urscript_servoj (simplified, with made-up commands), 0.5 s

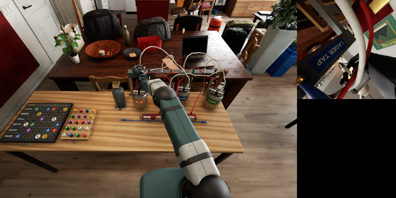R joints -17 75 53 -41 -94, 904 220 336, 94 -34 8, 35 94 -3, 2, tips 17 35 105, 18 58 107, 6 45 63. Torso joints 801. Base. Camera 18 172 949, 65 -1 -76, -1 -100 0
servoj([-0.2942, 1.3167, 0.9323, -0.7240, -1.6405])
rq_move(251)
set_thumb([0.017, 0.035, 0.105])
set_index([0.018, 0.058, 0.107])
set_middle([0.006, 0.045, 0.063])
set_torso([0.801])
set_base([0.000, 0.000, 0.0000])

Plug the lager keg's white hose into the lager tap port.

servoj([-0.2918, 1.3404, 0.9179, -0.7329, -1.6388])
rq_move(255)
set_thumb([0.021, 0.057, 0.091])
set_index([0.024, 0.035, 0.091])
set_base([0.000, 0.000, -0.0004])
